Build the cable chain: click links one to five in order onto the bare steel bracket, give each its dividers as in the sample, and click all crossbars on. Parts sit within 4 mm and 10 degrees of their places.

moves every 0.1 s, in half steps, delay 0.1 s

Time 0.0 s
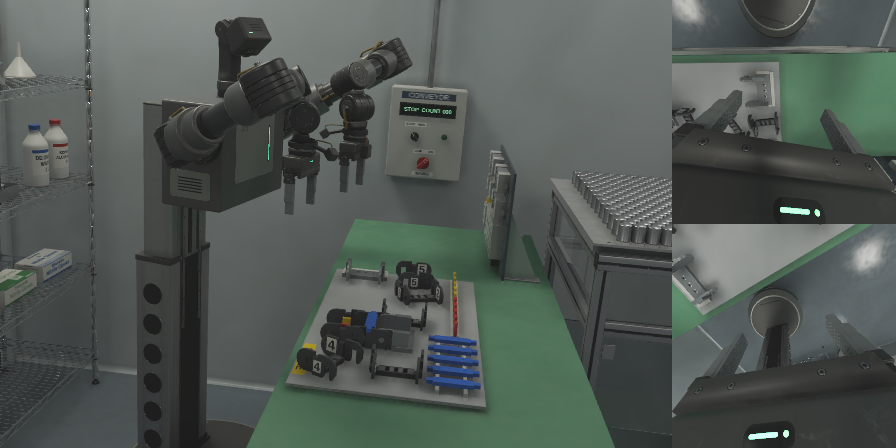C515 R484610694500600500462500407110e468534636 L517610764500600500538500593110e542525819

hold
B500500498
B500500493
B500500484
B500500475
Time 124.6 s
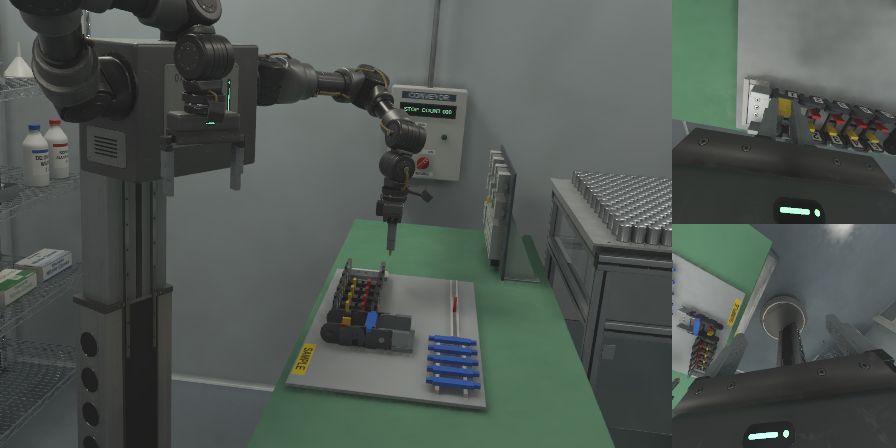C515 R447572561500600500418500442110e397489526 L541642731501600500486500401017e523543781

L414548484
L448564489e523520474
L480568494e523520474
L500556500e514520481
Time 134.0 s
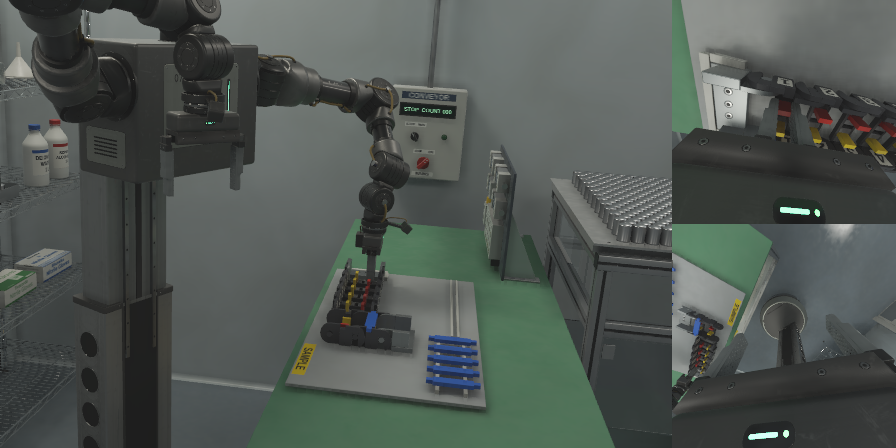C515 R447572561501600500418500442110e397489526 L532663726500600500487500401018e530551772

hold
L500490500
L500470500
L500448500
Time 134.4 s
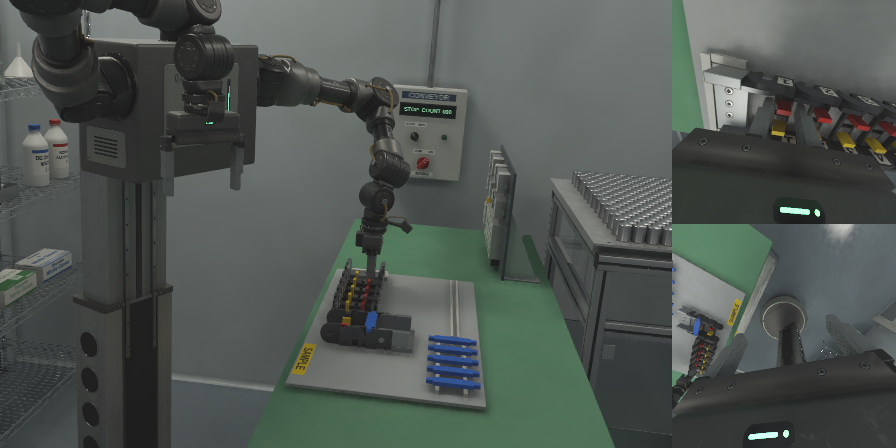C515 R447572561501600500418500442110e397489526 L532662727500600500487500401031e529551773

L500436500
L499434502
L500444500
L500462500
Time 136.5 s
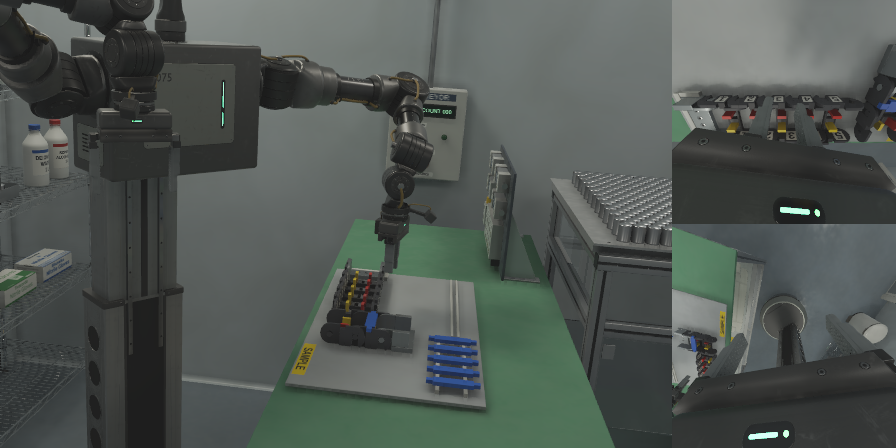C515 R419572554500600500407500464110e361489533 L542645693500600500463500407031e549545745

L498498499 B500500426
R497500501 B500500423
B500500418
B500500416
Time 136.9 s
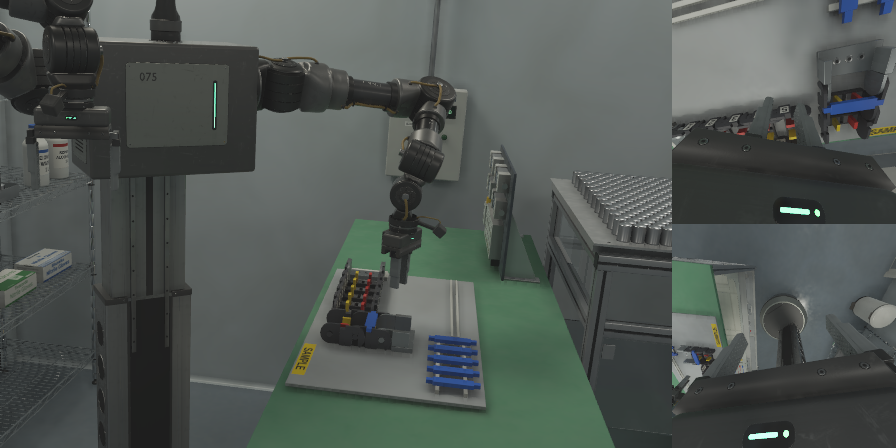C515 R394572553500600500401500484110e334489545 L544645664500600500444500417031e561545713

B500500414
L498500499 B500500413
B500500411
B500500410
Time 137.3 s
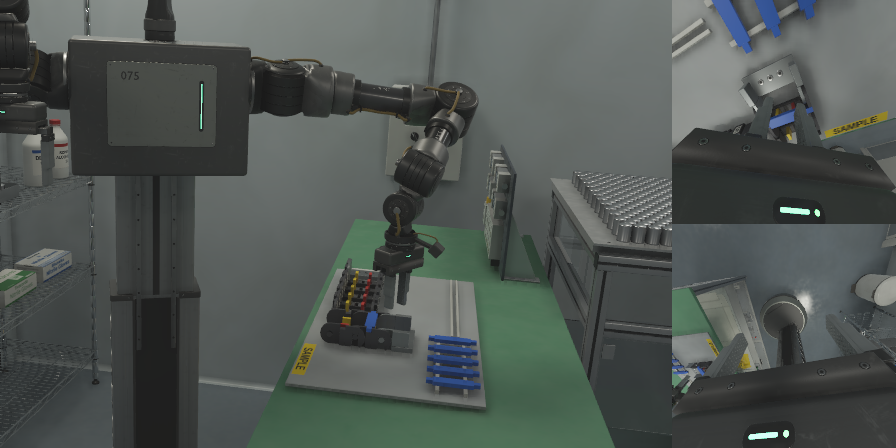C515 R366572560500600500400500509110e305489566 L538645630500600500426500433031e567545674

B500500409
B500500409
B500500410
B500500411
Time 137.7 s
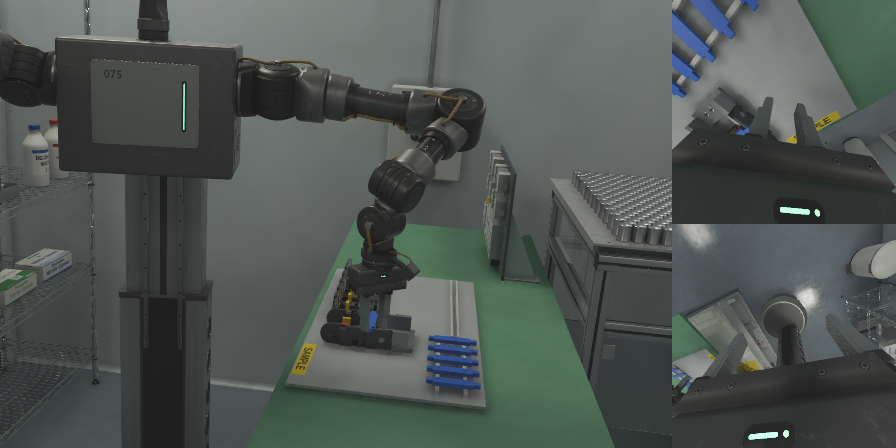C515 R339572573500600499406500534110e282489595 L523645598500600500411500454031e562545632

B500500412
B500500416
B500500418
B500500420
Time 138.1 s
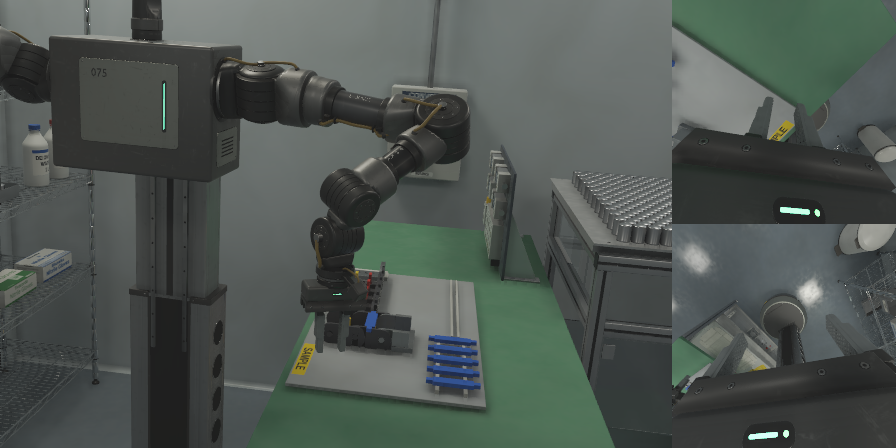C515 R317572593500600499417500556110e267489628 L502645571500600500403500478031e548545595

B500500423
B500500429
L502500501 B500500431
B500500436
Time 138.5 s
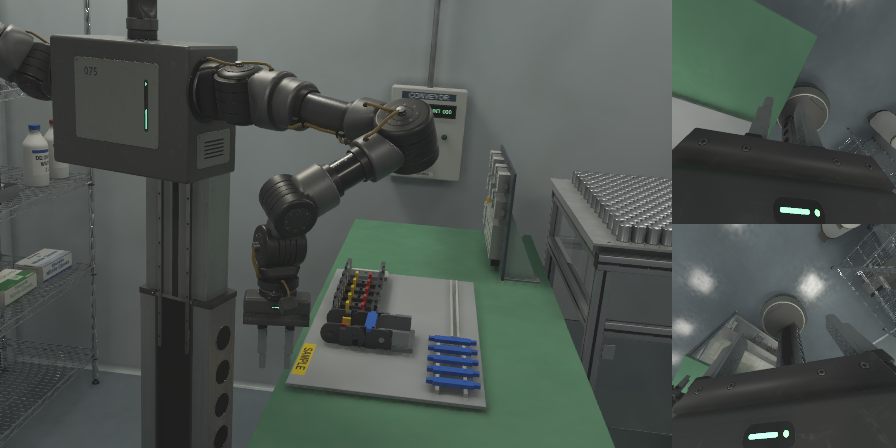C515 R302572614500600499432500573110e261489659 L478645552500600500400500500031e528545565

B500500443
B500500449
L502500501 B500500453
R501500498 B500500459
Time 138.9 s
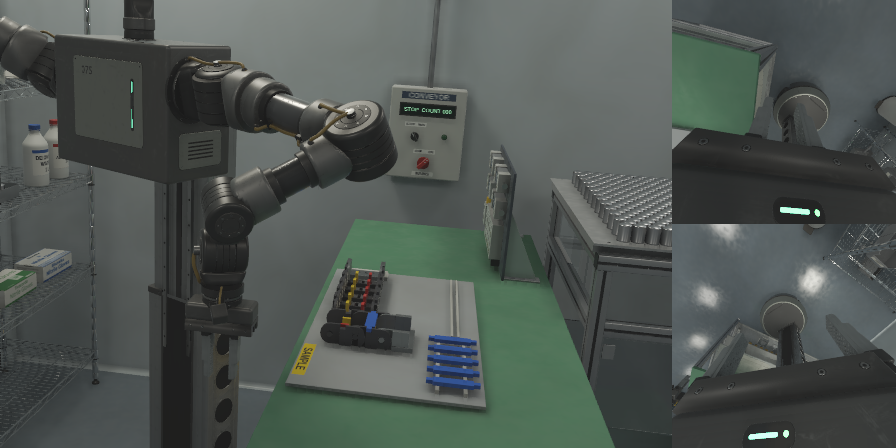C515 R294572632500600499445500583110e262489683 L457645541500600500401500516031e509545546

R501500498 B500500465
B500500472
L503500499 B500500478
B500500484
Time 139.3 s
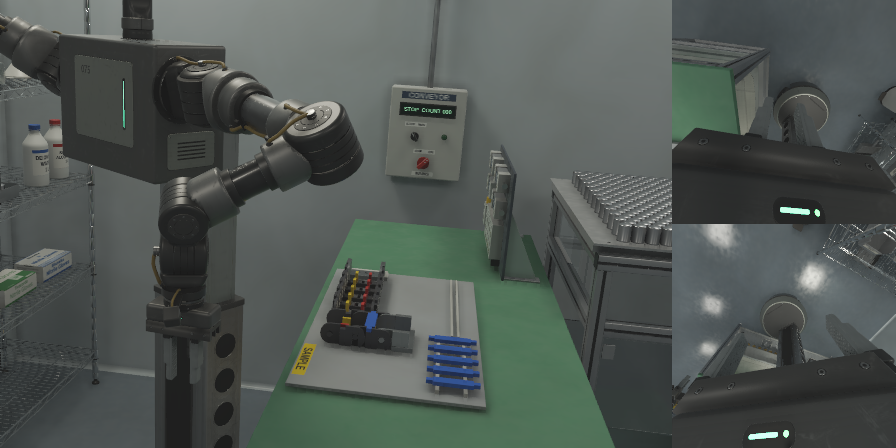C515 R291572644500600499454500589110e264489698 L443645537500600500404500527031e495545536

R501500498 B500500492
L502500501 B501500499
B502501506
B504501513
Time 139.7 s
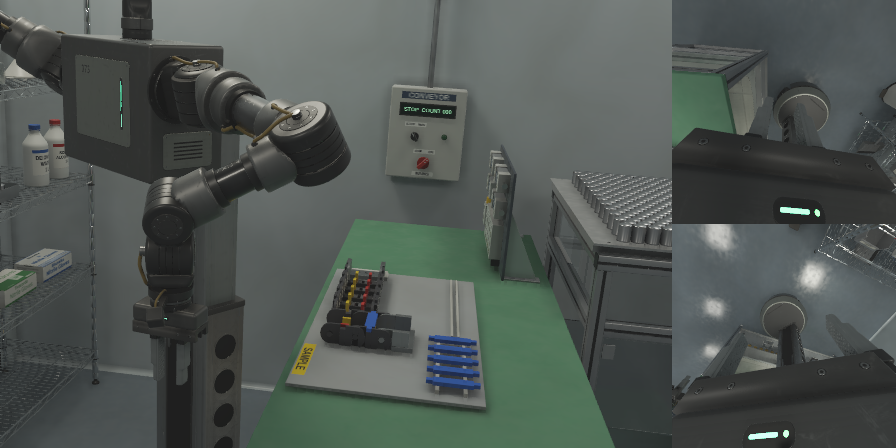C515 R290572647500600499457500590110e265489702 L439645536500600500404500530031e492545533

B506501521
L501500498 B508501528
R500500496 B510501535
B512501541
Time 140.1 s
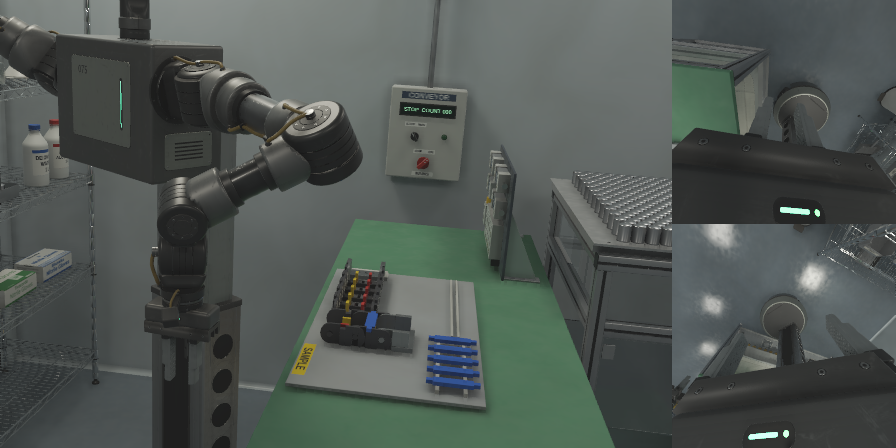C515 R290572639500600499452500588110e262489693 L445645536500600500403500524031e498544537

B514501547
B515501552
L502500501 B517501559
B519502565
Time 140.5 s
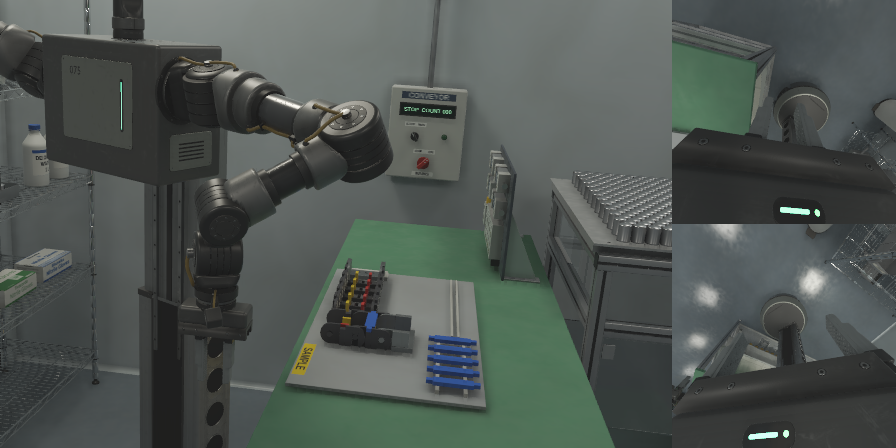C515 R291572620500600499441500580110e256489669 L459645539500600500401500511031e511544546

B520502569
R503498499 B522502574
L501502498 B522502575
R501500498 B523502579
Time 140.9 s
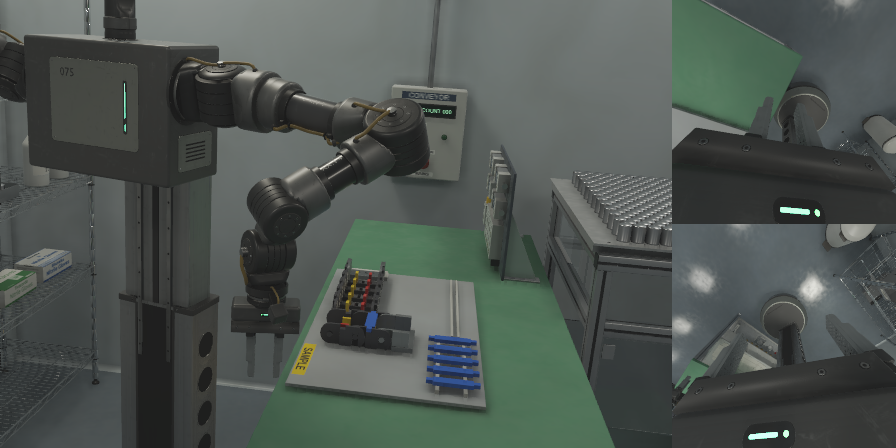C515 R299572592500600499426500567110e254489633 L479645546500600500400500491031e528544564

R500500500 B524502584
B525502586
L502500501 B526503587
B526503589
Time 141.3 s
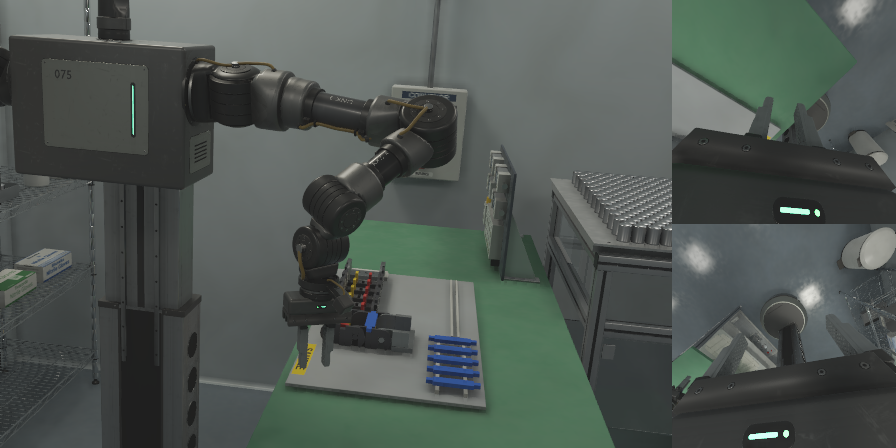C515 R314572561500600499412500548110e261489591 L500645559500600500405500468031e544544588

R503500499 B526503588
B525503585
B525503586
B524503585
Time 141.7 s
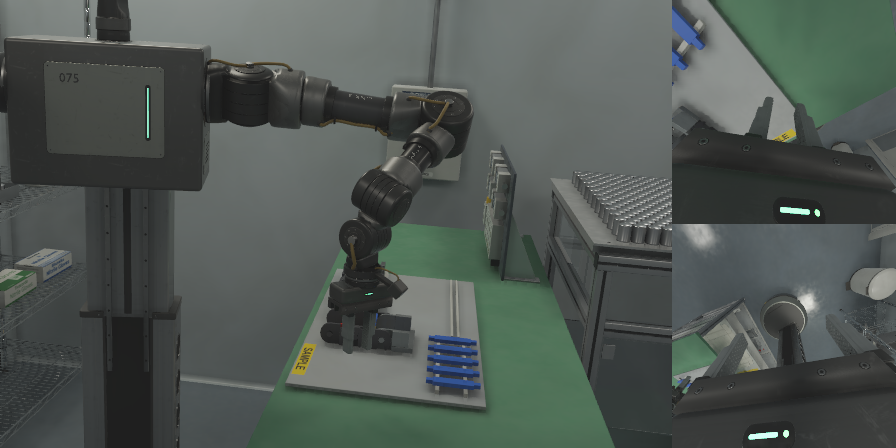C515 R339572532500600500403500524110e280489548 L519645578500600500417500445031e554544617

B524503583
B523503581
B522502575
B521502570
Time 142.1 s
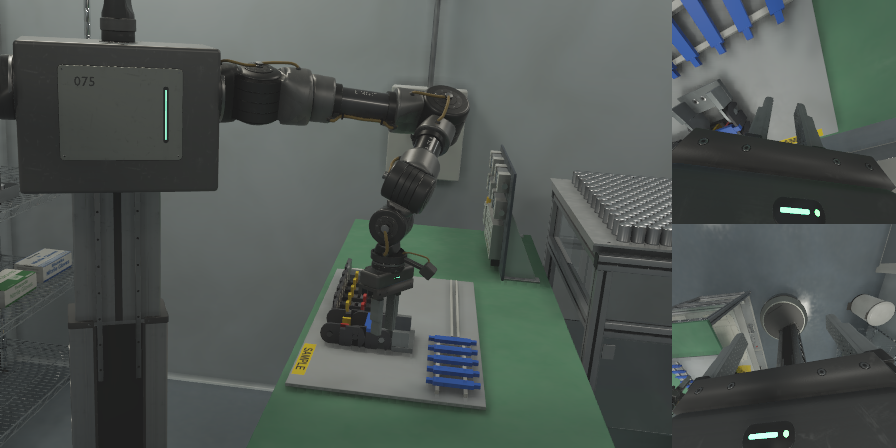C515 R368572512500600500400500499110e307489513 L532645601500600500433500426031e556544648

B520502569
B518502563
L500500500 B517502559
B515502551
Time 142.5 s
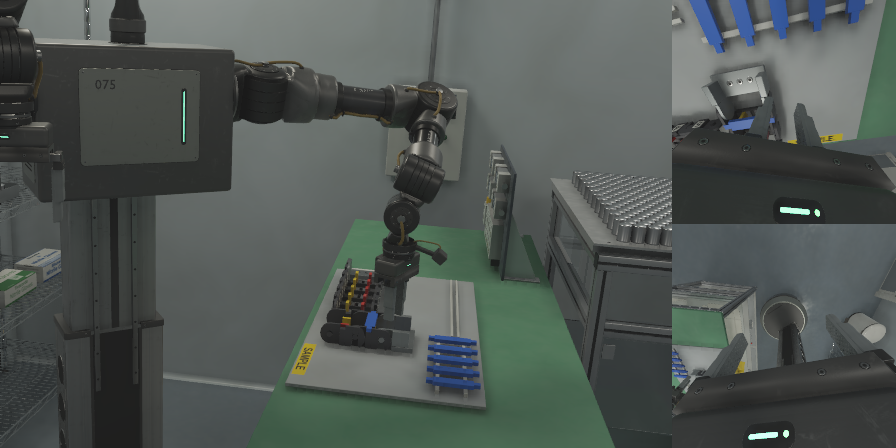C515 R395572502500600500402500479110e335489490 L538645621500600500449500414031e552544672

R497500501 B513502546
L498498499 B511502539
B509502533
B507502526
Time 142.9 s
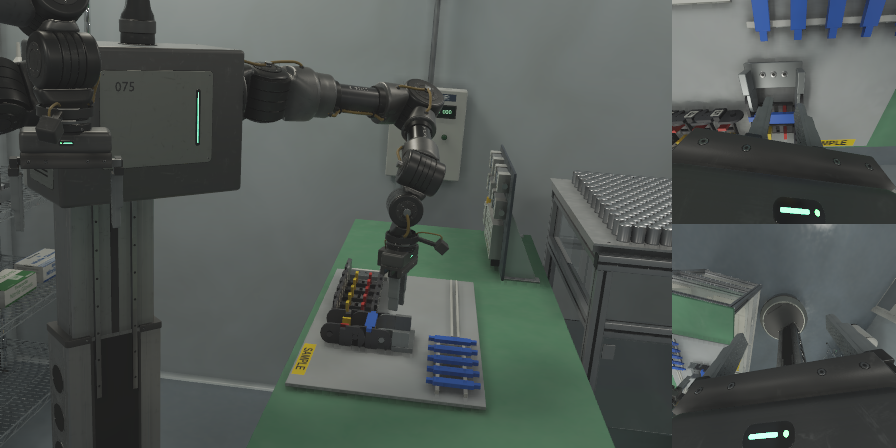C515 R415572497500600500406500466110e357489478 L540646635500600500461500408031e547544687

L498500499 B505501520
B503501513
R497500501 L499500497 B501501508
B500501512
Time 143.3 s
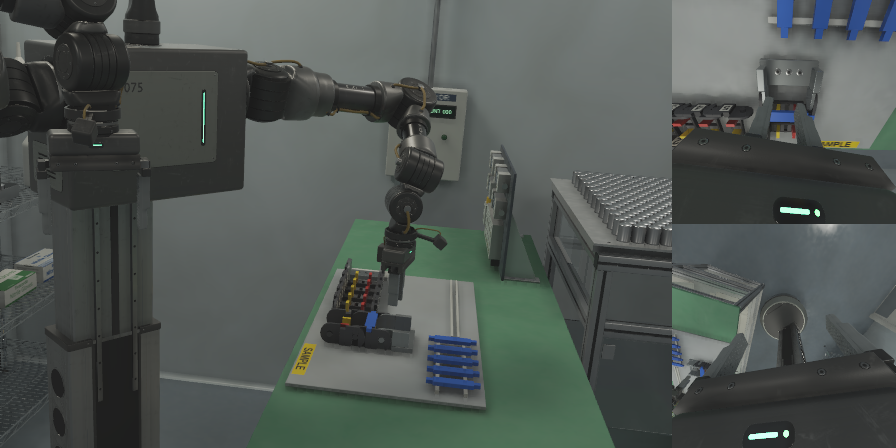C515 R423572496500600500408500461110e366489473 L540646641500600500466500406031e544544693

B500501524
R500498500 L498500503 B500501541
L501500506 B500501555
R507498504 B500501564
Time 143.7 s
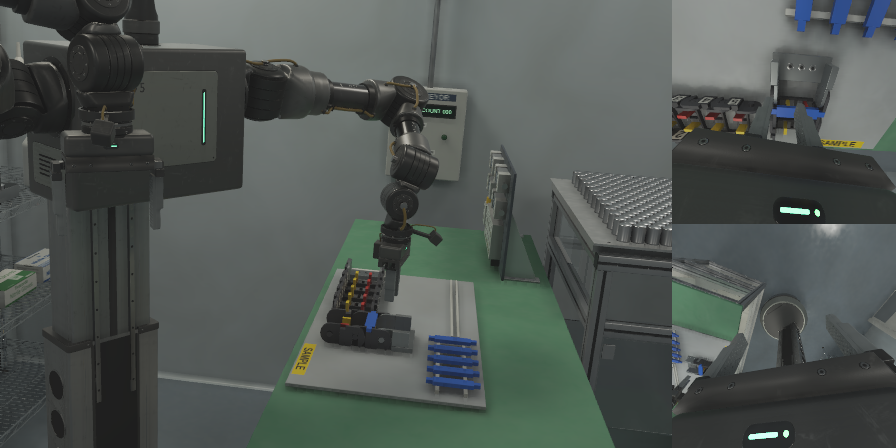C515 R429572497501600500411501455110e375489471 L537645648500600500472500404031e539545701

L502502504 B499501571
B499501575
B499502575
B499502571
